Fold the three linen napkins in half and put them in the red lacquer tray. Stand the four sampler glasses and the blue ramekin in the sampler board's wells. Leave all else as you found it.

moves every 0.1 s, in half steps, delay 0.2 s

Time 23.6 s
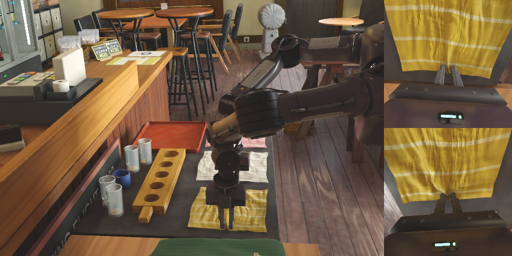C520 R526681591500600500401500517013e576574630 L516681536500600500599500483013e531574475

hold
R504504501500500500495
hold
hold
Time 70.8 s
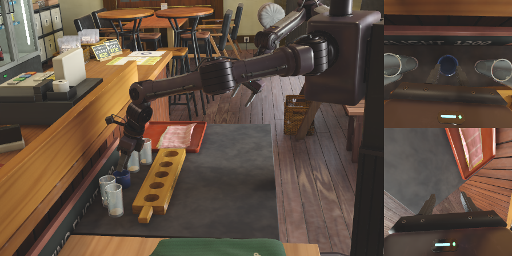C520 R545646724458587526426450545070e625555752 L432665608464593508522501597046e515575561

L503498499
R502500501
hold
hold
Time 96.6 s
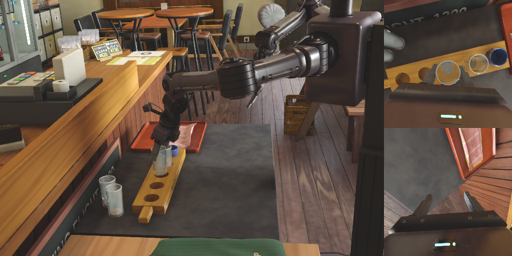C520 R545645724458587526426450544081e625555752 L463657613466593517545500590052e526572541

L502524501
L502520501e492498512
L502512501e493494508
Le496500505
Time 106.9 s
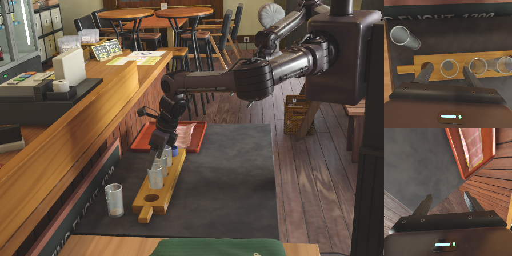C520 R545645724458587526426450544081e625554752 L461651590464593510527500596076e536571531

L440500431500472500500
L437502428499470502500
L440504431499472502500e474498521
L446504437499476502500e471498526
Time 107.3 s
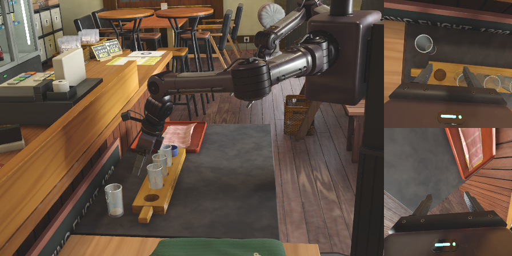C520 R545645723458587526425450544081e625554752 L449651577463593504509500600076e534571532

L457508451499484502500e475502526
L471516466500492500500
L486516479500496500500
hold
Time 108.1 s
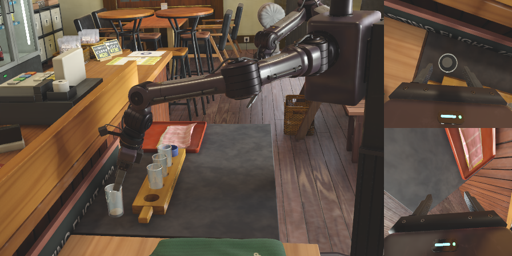C520 R545645724458587526426450544081e625555752 L436655563463593498493500600076e529571537

hold
L497510501
L491524501
L487534500
L485534500
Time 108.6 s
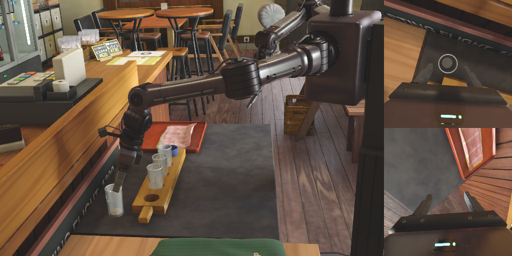C520 R545645724458587526426450544081e625555752 L435657563463593498493500600076e528572538

L487532500
L492526500
L498512499
hold
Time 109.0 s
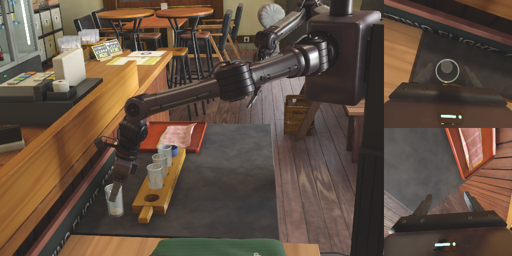C520 R545646724458587526425450544081e625555752 L431665563463593498493500600076e525574542

hold
hold
hold
L502498501
hold
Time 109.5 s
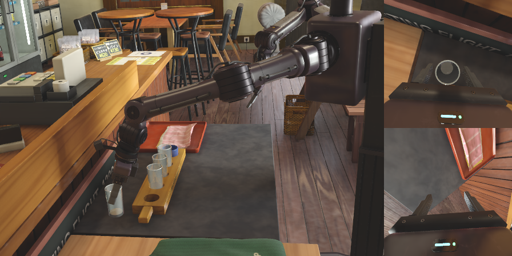C520 R545645724458587526426450545081e625555752 L431666562463593498493500600076e524575543

hold
hold
L504496499500500500468
hold
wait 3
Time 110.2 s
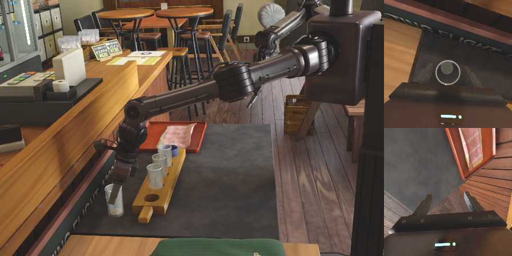C520 R545645724458587526426450544081e625555752 L431666562463593498493500600072e524575543

hold
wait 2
L502488501
L502470501
L506452502
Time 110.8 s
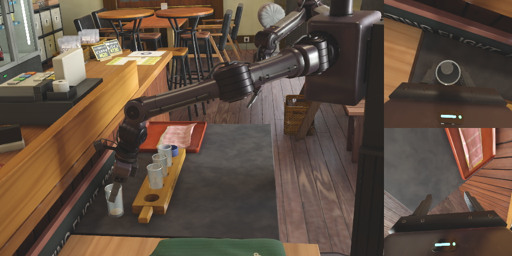C520 R545645724458587526426450544081e625555752 L431666562463593498493500600052e524575543

L513440504500502500500
L527442508500504500500
L541458515500508500500
L557476520499512502500
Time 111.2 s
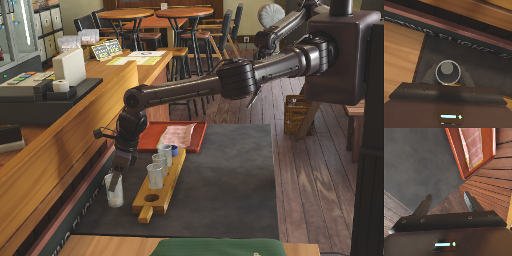C520 R545645724458587526426450544081e625555752 L432656563463593498494500600052e526572541

L576488526500516500500
L581498528500518500500
L575504528500516500500
L560510521500512500500
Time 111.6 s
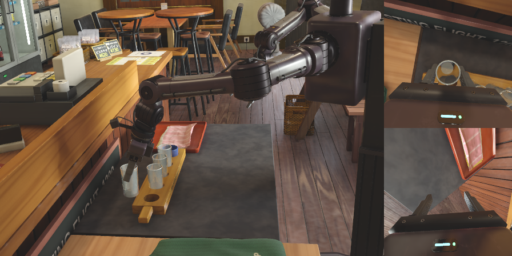C520 R545645724458587526426450544081e625555752 L446651568462593502504500600052e534571532

L541518515
L524518510501502498500
L511508504
hold
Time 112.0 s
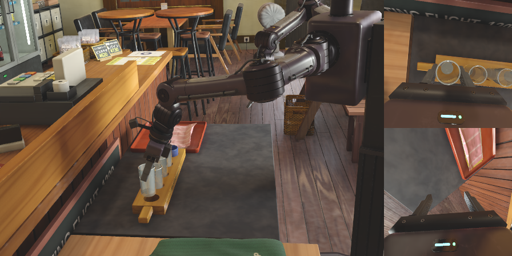C520 R545645724458587526426450544081e625555752 L457655571462593504511500599052e541570526

hold
hold
hold
hold
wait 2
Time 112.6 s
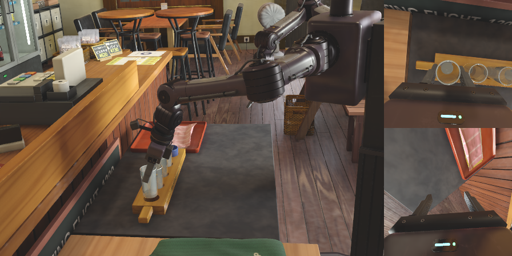C520 R545645724458587526426450544081e625555752 L458655572463593504512500599052e541570526

L502498501
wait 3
L502508501
L502518501
L502524501
L504526501
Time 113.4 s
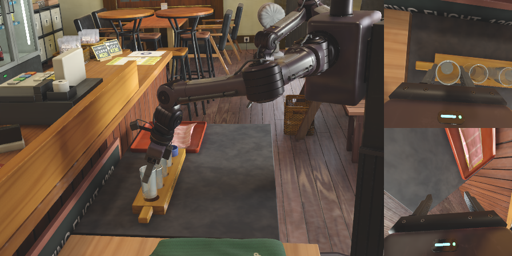C520 R545645724458587526426450544081e625555752 L457657572463593504512500599052e541571526

L504524501
L502520501
L502510501
hold
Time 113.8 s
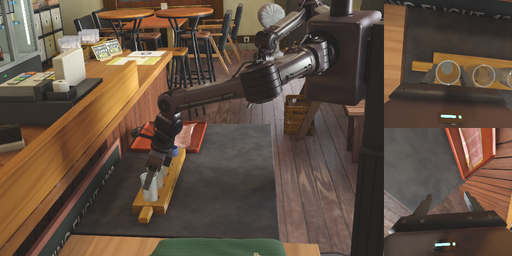C520 R545645724458587526426450544081e625555752 L457663572463593504512500599052e540571527

L502500501
hold
L502500501500500500524
hold
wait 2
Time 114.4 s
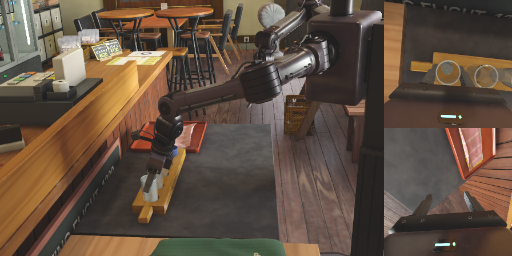C520 R545645724458587526426450544081e625555752 L457664572463593504511500599052e539571527

hold
hold
L504494499
L506480500
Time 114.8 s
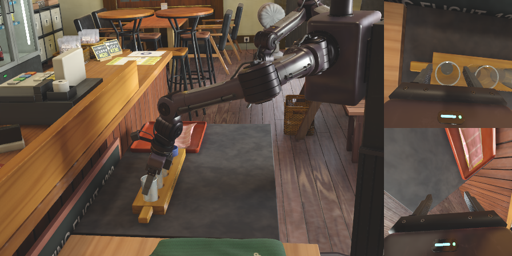C520 R545646724458587526425450545081e625555752 L457664572463593504512500599076e539571528

L508462500
L511444499
L517434499
L530436497
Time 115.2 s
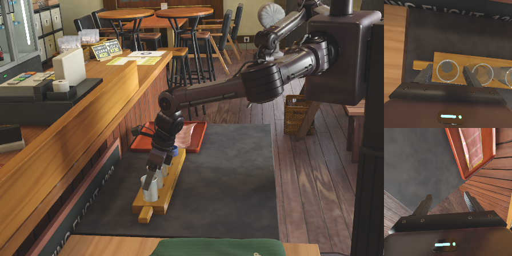C520 R545645724458587526426450544081e625555752 L458659572463593504511500599076e541571526

L545444497
Re496500499 L563452494e543506476
L571462493
L561472494
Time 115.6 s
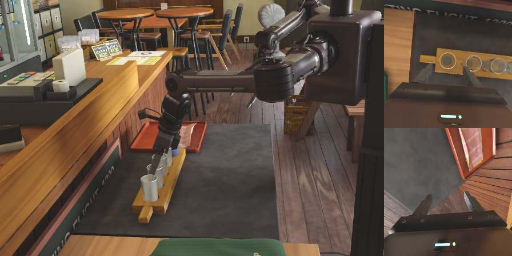C520 R545645724458587526426450545081e625555752 L466646571463593504512500599076e547569522

L543482497
L521490500500500500500
hold
hold
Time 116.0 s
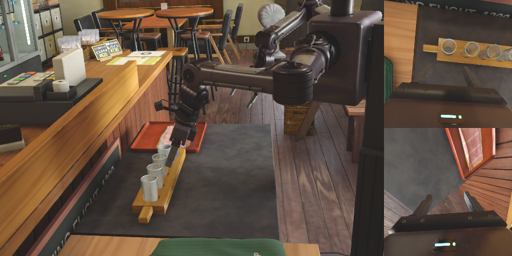C520 R546645724458587526426450544081e625554752 L477641569463593504511500599076e557571517

hold
hold
hold
hold
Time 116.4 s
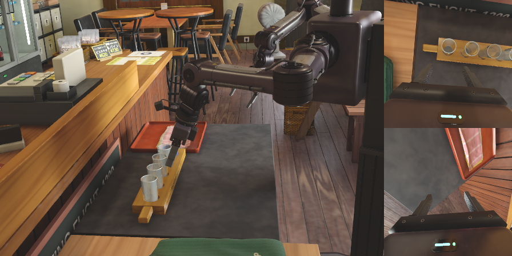C520 R545646724458587526425450544081e625554751 L477641569463593504511500599076e557571517

hold
hold
hold
hold
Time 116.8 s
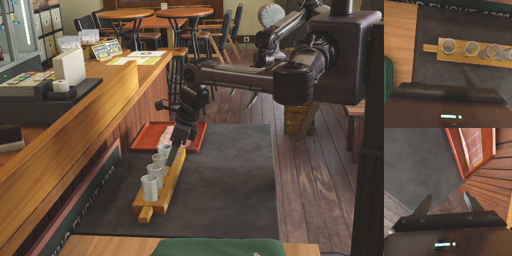C520 R545645724458587526426450544081e625554752 L477641569463593504511500599076e557571517

hold
hold
hold
hold
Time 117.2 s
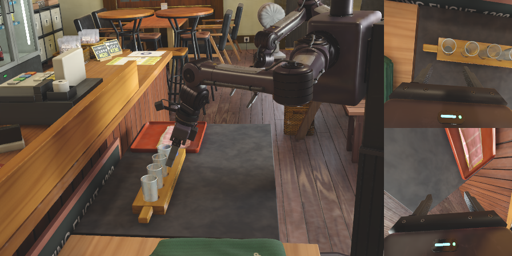C520 R545645724458587526426450545081e625554752 L477641569463593504511500599076e557571517

done
